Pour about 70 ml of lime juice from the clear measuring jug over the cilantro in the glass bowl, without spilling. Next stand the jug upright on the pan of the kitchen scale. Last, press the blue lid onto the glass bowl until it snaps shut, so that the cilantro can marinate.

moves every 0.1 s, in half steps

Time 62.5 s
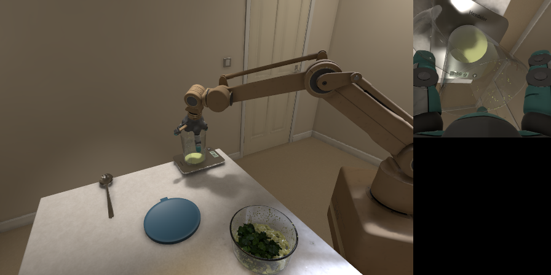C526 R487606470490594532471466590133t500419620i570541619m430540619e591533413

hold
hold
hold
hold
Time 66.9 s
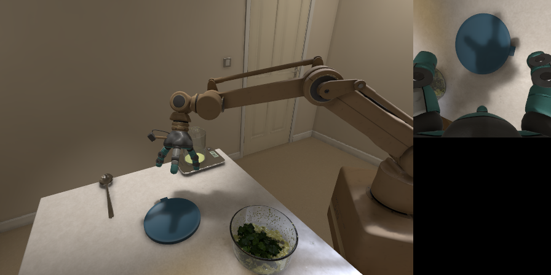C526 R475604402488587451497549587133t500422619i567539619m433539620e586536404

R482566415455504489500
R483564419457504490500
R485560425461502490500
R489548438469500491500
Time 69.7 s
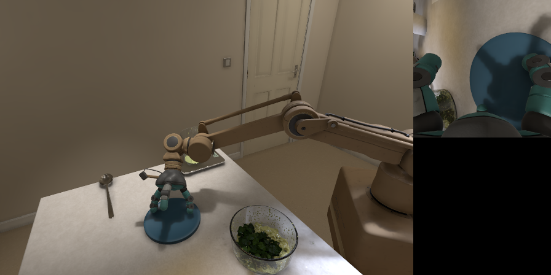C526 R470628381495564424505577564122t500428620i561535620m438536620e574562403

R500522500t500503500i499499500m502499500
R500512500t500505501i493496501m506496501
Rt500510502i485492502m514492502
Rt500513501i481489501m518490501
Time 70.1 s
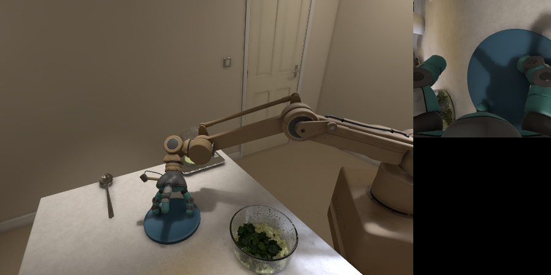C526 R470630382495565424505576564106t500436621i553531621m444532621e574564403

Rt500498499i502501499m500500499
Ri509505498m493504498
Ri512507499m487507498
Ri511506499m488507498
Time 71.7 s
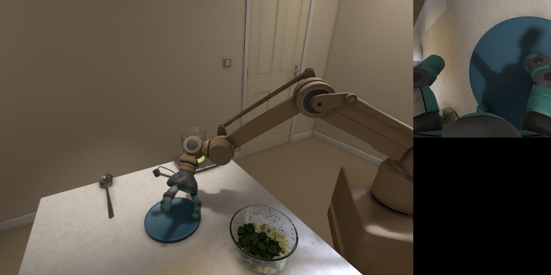C526 R475629382469565430526576559120t500432620i562536618m439535618e581544402

R516512498498534500500m494504499
R516512498498534500500i502501500
R518512499500534500500m495503499
R516512498500534500500i501501500m496502499
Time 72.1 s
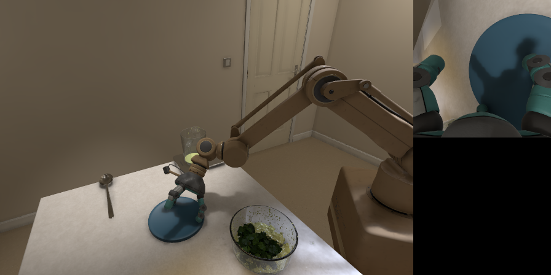C526 R479629382454565439539576552119t500432620i562536619m439535619e586536400

R516512498500534500500i501500500m496502500
R517512496498534502500m496502500
R517512496498536502500i501500500m496502500
R517512496500534500500m496502499
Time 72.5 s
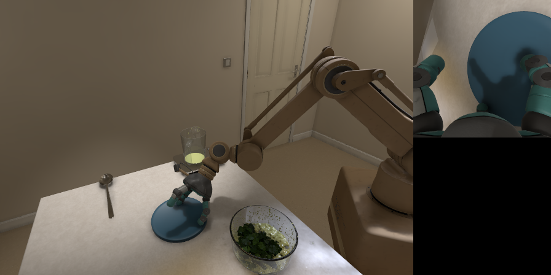C526 R483629383441564451550577541116t500432620i559534620m440534620e590529397

R515512496500534500500
R515512496500532502500i502501500
R512510498500528502500m495503499
R508510497500522500500
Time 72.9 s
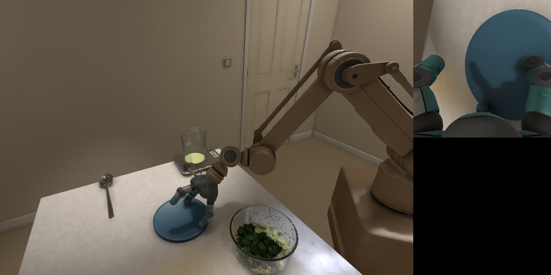C526 R486629383433564463557577531114t500432620i558533620m442534620e593525394

R505510497500514500500i504502499
R501510496
Ri505503499m494504498
hold
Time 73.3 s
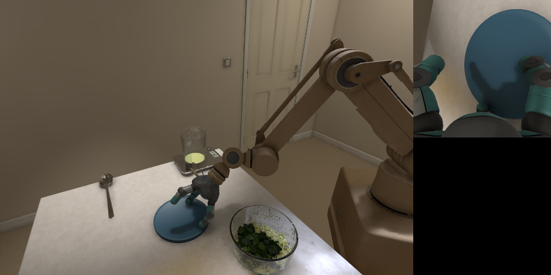C526 R486629383432565466558576529114t500432620i557533620m442533620e594524393

Rm493504498
Ri506503498
hold
hold
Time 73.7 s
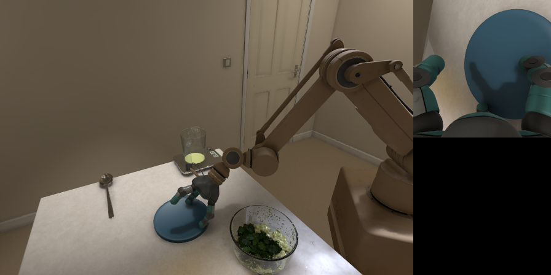C526 R486629383432565466558576529114t500432620i558533620m442533620e594524393

Ri506504498m492504498
hold
Ri507504498
hold
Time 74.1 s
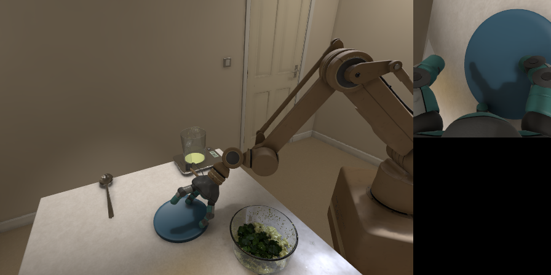C526 R486630383432565466558576529114t500432620i558533619m442533620e594524393

Rt500501500i504502499m495503499
R498496498t500504500i497498500m502499500
R500478500500500500500t500508500i493496500m506497500
R511468522503488496500t500510500i490494500m510494500
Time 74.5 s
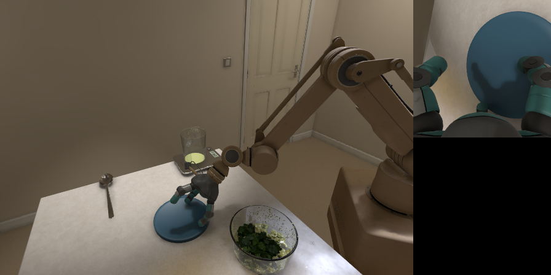C526 R486627383433565465558576530107t500437620i555532619m444532620e595523393

R529470551507472491500t500511500i489494500m510494500
R538480570506458489500t500512500i489494500m510494500
R541488577503446492500t500512500i489494500m510494500
R538492572500442498500t500512500i490494500m510494500
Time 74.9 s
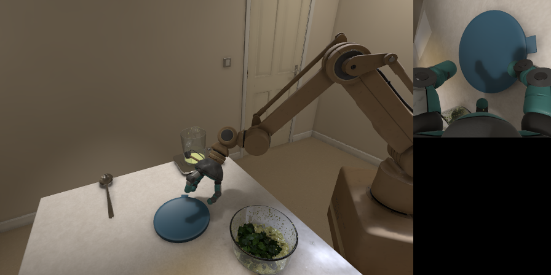C526 R494623397450570449549571550080t500450620i543525619m455526620e598521401

R532494561496446501500t500502500i497498500m503498500
R524496546493456503500t500501500
R517496533495466505500t500502500i499499500m502499500
R511498520497480504500t500502500
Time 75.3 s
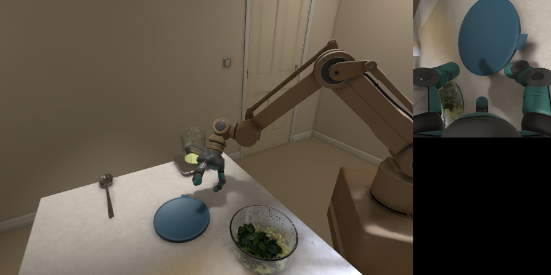C526 R499622406465567435531574560073t500454620i540523619m458524620e596526410

Rt500507498i491495498m510494498
R500500500498498500500t500502500i499499500m501499500
Rt500501500i499499500m501499500
Rm499500501
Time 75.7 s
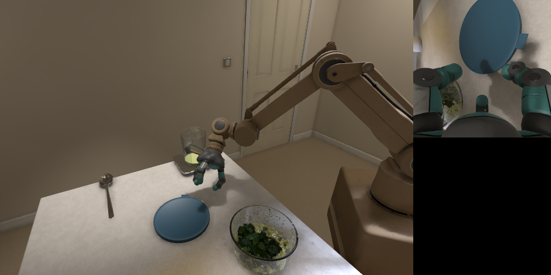C526 R499622406467567433530575560066t500457619i537521619m462522619e596527411

hold
hold
hold
hold
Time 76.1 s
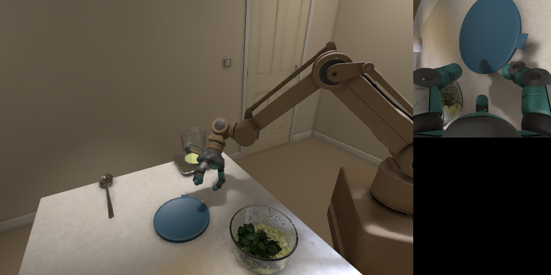C526 R499622406467567433530575560066t500457619i537521619m462522620e596527411

hold
hold
hold
hold
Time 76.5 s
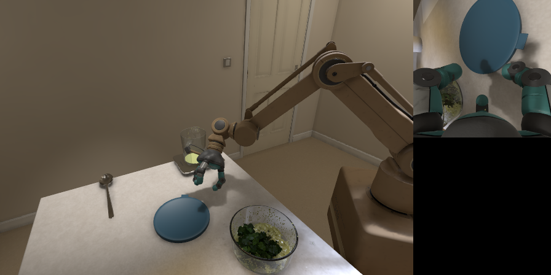C526 R499622406467567433530575560066t500457619i537521619m462522620e596527411

hold
hold
hold
hold
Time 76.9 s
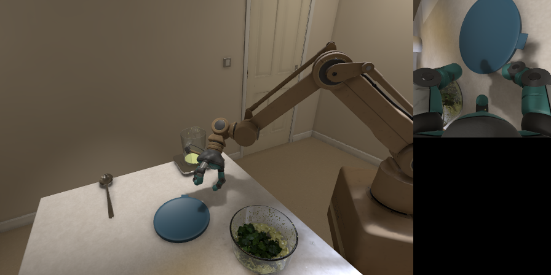C526 R499622406467567433530575560066t500457619i537521619m462522620e596527411

hold
hold
hold
hold
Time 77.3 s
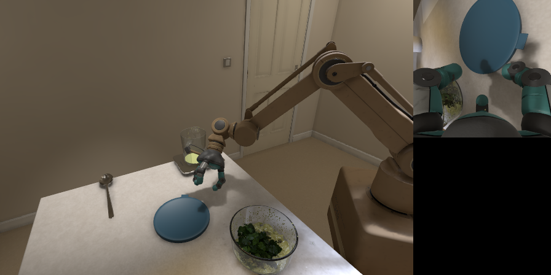C526 R499622406467567433530575560066t500457619i537521619m462522620e596527411

hold
hold
hold
hold
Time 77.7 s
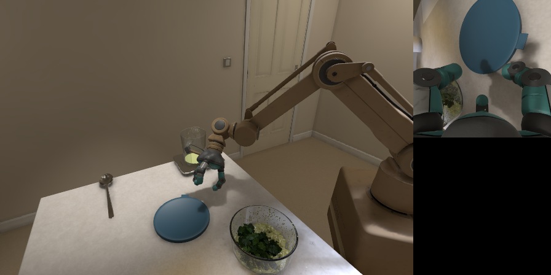C526 R499622406467567433530575560066t500457619i537521619m462522620e596527411

hold
hold
hold
hold
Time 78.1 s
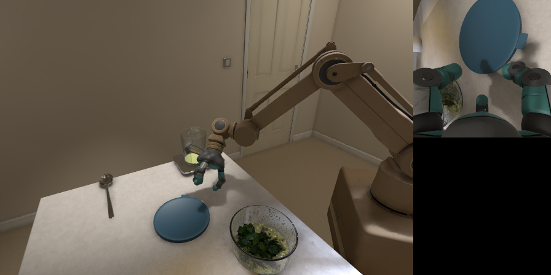C526 R499622406467567433530575560066t500457619i537521619m462522620e596527411

hold
hold
hold
hold
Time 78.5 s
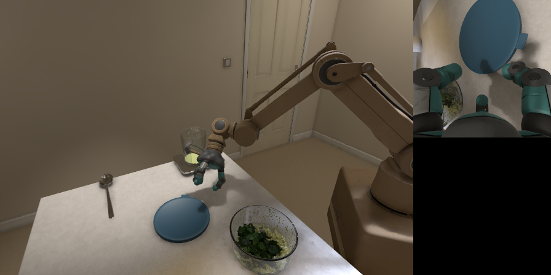C526 R499622406467567433530575560066t500457619i537521619m462522620e596527411

hold
hold
hold
hold
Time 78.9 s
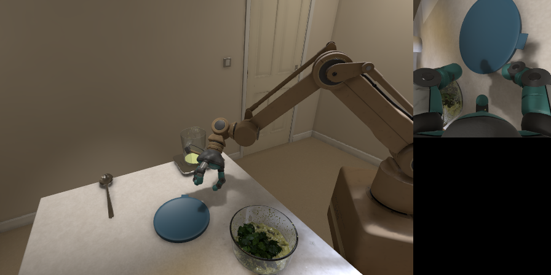C526 R499622406467567433530575560066t500457619i537521619m462522620e596527411

hold
hold
hold
hold
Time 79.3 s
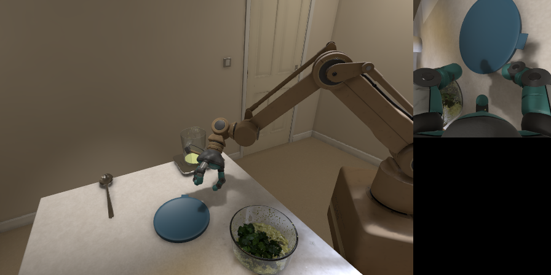C526 R499622406467567433530575560066t500457619i537521619m462522620e596527411

hold
hold
hold
hold
